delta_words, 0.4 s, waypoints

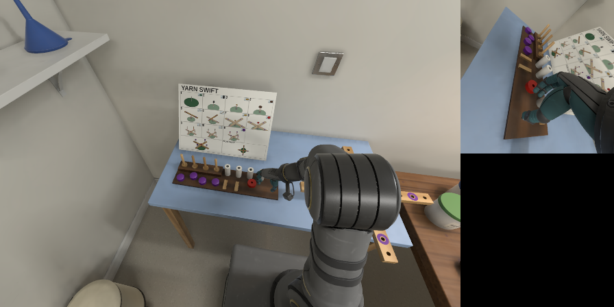R 137 624 369, 0 100 0, -77 0 64, 44, tips 13 11 105, 18 67 106, 3 68 106. Base. Camera 683, 0 76 65, 100 0 0

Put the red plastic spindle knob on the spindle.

R left 34 up 24 away 22 ccw 7 open 1t500500500i500500500m500500500 B500500500
